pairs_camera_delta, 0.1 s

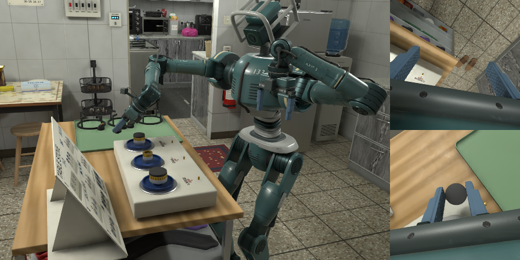R -320 -10 1412, -70 65 29, 5 -36 93, 34. L 263 -62 1150, -4 94 35, 63 29 -72, 110. Base. Camera 632, 4 -94 -35

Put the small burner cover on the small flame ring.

R: position x=+41 y=+8 z=-50 rotation rx=+0.1 ry=-2.6 rz=-1.7 grip=-9 | L: rotation rx=+0.0 ry=+0.5 rz=+0.2 | base forward=+0 left=+0 turn_left=+0.0
